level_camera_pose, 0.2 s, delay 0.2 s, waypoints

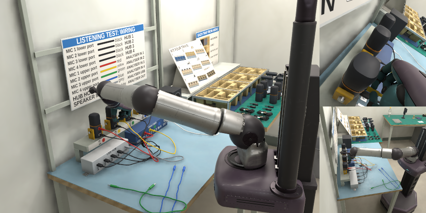R -219 598 1394, -12 99 8, 54 0 84, 0, tips 16 37 105, 19 54 108, 6 45 63, -10 43 56, -22 42 51. Base. Camera 729, -2 35 94, 100 4 0
R445650599488599508554500584000t500500500i500500500m500500500r500500500l500500500 B500500500

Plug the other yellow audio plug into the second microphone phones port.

R443649599488599508553500585001t504515492i504485489r500499500l501500501
